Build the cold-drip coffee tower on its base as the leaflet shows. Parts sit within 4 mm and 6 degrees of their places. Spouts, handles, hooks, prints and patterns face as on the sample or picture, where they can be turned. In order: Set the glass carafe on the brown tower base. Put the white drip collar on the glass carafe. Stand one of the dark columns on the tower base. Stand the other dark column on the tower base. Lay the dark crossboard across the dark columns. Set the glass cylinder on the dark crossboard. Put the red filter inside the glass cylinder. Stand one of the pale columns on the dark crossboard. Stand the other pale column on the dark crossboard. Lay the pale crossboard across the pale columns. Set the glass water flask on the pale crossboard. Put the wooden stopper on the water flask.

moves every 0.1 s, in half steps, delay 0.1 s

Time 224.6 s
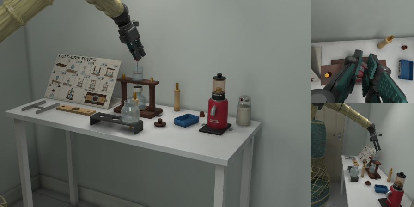C518 R481592724536588531565500424012e420504599

R500530500
R498518500500500500525
R498508500
hold
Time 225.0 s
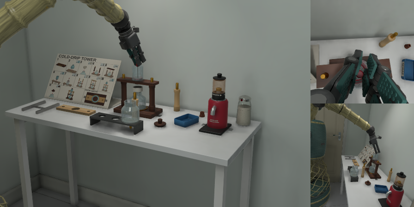C518 R481596724536588531565500424024e421505600

hold
hold
hold
R491482495
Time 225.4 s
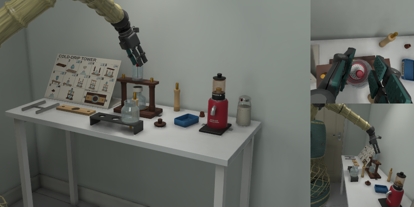C518 R481596724536588531565500424037e421505600

R482462485
R472444469500502498500
R469448455500504500500
R475486439500506500500
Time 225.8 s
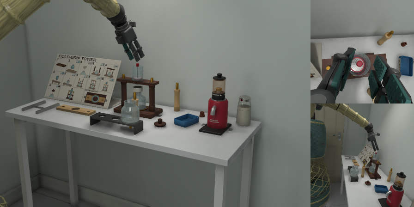C518 R475586718537588530563500423037e417498592

R485530425500506500500
R490552420500506498500e488486448
R490554420500506498500e487486453
R488554421500508500500
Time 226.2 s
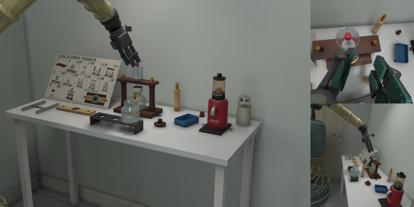C518 R473596701540587529560500420037e414495580

R490554423500508500500
R495556430500506498500
R499554443500506498500
R505552466500506500500
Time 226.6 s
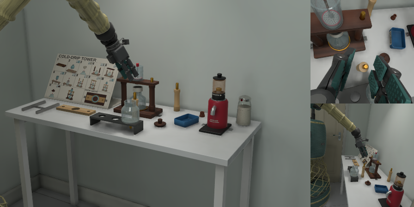C518 R472608685542586528555500417037e413495572

R510546487
R512538498498502500500
R510524504500502500500
R505510505
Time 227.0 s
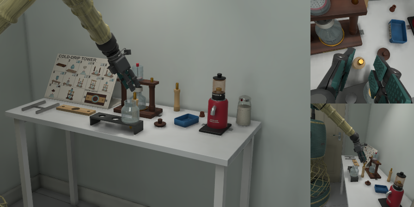C518 R474616684542586527554500416037e416497575

hold
hold
R498498500
hold
hold
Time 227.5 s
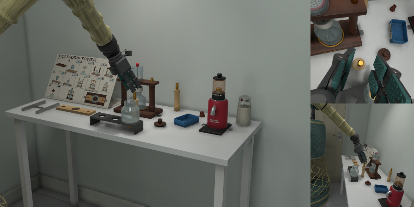C518 R474617684542586527554500416038e416498575

R507516505
R516532513
R518538515
R517532511
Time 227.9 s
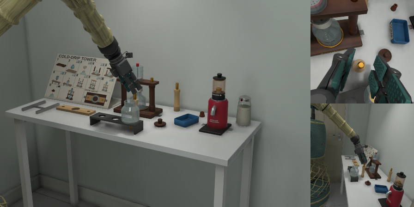C518 R476621686542587527554500416037e419501579

R511524508
R507518505
R506510503
hold
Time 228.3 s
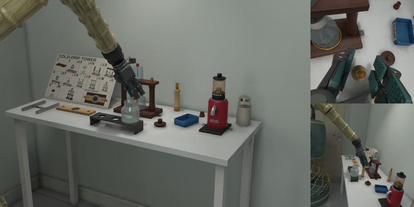C518 R479627687542587527554500416037e421503582

hold
hold
R500500500500502500463
hold
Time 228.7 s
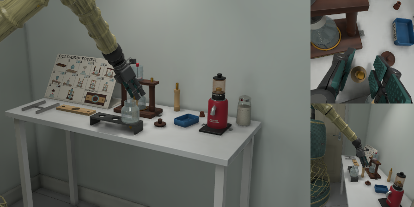C518 R479626687542586527554500416037e421503582

hold
hold
R500494502
R498474502500498500500
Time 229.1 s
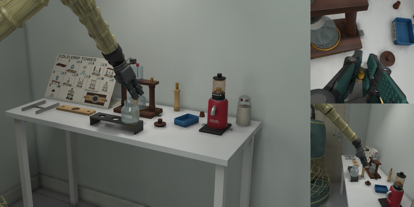C518 R479626687542587527553500415012e421503582

R498450500
R498422500500496500500
R498404502500494500500
R498392502500494500500
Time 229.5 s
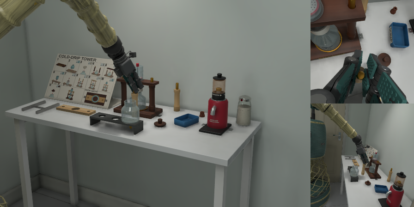C518 R479613687542586528555500417012e417499574

R498390502500494500500
R497392504500494500500
R496392512500492500500
R489396529500492500500
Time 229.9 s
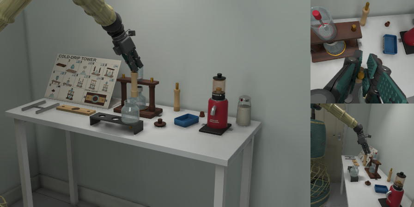C518 R479589688540586530559500419012e412495566

R487402545500494500500
R480416566500494500500
R473430581500492500500e487478557
R470446590500492498500e489480569
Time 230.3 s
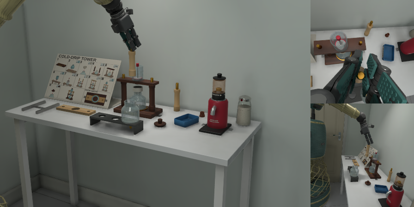C518 R475569699538587532563500423012e410491573

R467460596500494498500
R466472600500494500500
R468486600500494500500
R472518591502494498500
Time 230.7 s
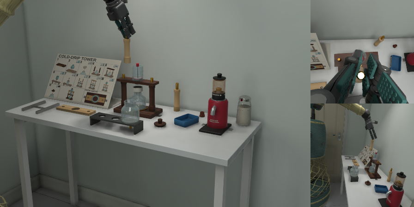C518 R468561720537587533567500426012e409489591

R476548573502492498500
R485560544
R493562519500496500500
R497548504500496500500
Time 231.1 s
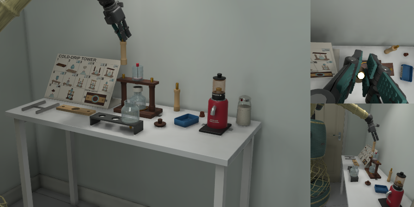C518 R463571734536586535570500429012e411493601

R500532500e505506505
R500516498e500500502
R498504500
R498498500
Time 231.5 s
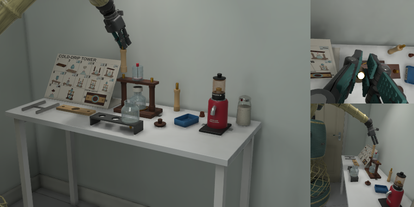C518 R463578734535586536571500430012e412494602

hold
R500500500
R498508502
R498514502502500500500
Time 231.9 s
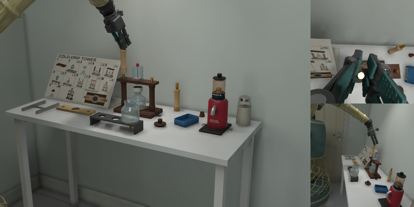C518 R463578734535586536571500430012e412494602

R500518500
R500520498
R500524500
R500530502
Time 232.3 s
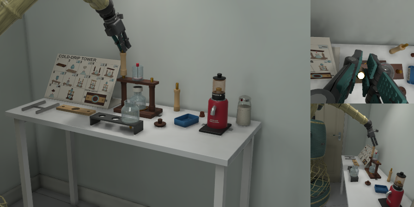C518 R463582734535586536571500430012e413495603

R500536502
R500538500
R500538500
R502546502
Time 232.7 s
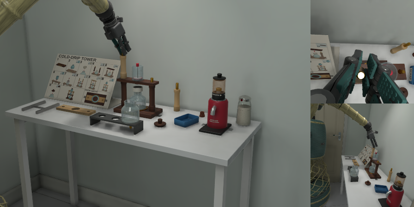C518 R463585734536586537571500430012e413496604

R502550502
hold
R504550503
hold
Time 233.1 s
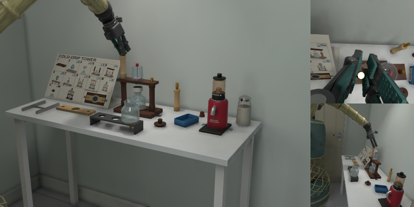C518 R462585734536585537571500430012e413495603

R506548503
R504534503
R503520505
R504508503
R502500502
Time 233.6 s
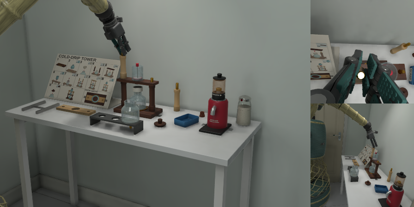C518 R463585734536586537571500430012e413496603

R500498502
R500498502498500500510
R500498500500500500506
R498500500
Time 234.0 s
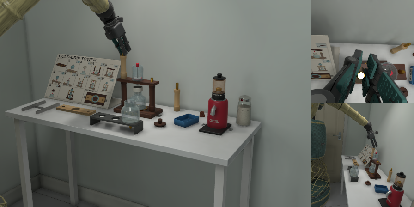C518 R463585735535586536571500430022e413496603

hold
hold
hold
R491478491
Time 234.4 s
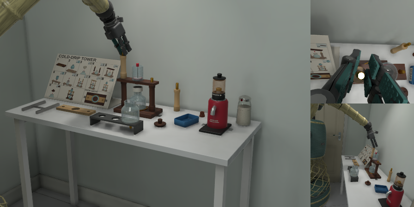C518 R463585735535586536571501430019e413496603

R483452481500500500519e482474475
R486428474500502500500
R502426474500504498500
R540474478500506498500
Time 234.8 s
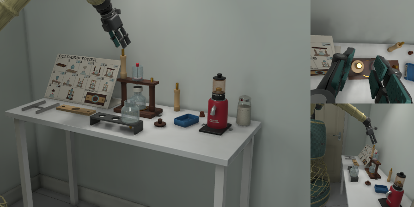C518 R461571729537586536570500429038e409490596

R575524485500506500500
R592556492500506500500
R590562492502508498500
R584560493503508496500
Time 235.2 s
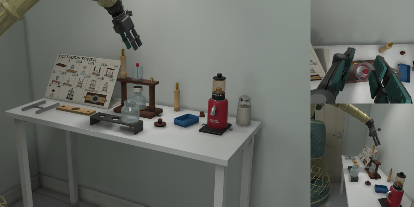C518 R479580727538586535566500425038e416498598

R584560493503506496500
R588564495503506496500
R588564493500508498500e528548527
R584562493500506498500
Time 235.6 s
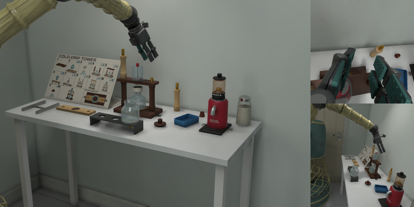C518 R499594725541585533562500422038e424509603

R582560495503506496500
R582560495503508496500
R575560500503506496500
R558554507501504496500
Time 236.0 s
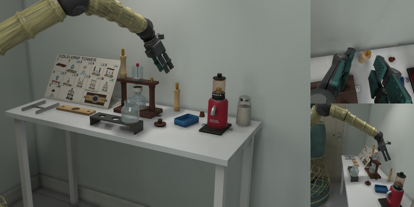C518 R516608724544584532559501419038e430523608

R541546510501504496500
R525534510
R515526508500502498500
R507512505
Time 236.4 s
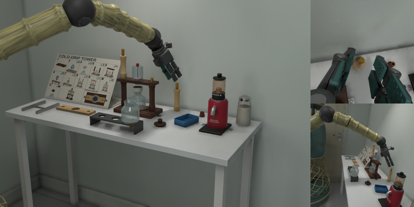C518 R523616726546583531557500418038e433530613

hold
hold
hold
hold
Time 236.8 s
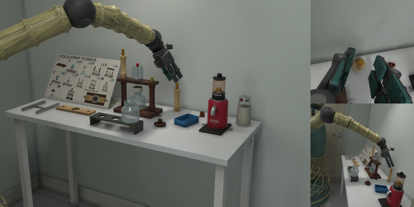C518 R523616726546583531557500418038e433530613

R509516507
R518532513502500500500
R522540516
R520534513
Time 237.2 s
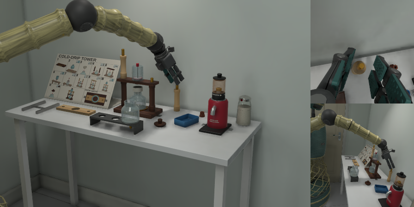C518 R527622729546583532557500418038e435536616

R515522510
R509516507
R503510505
hold
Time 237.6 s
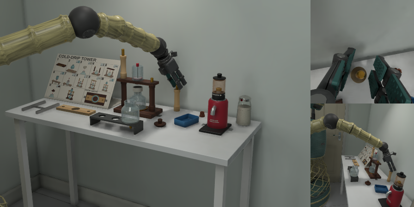C518 R529627730546583532557500418038e435541619

R500498500
hold
R500500500500500500462
hold
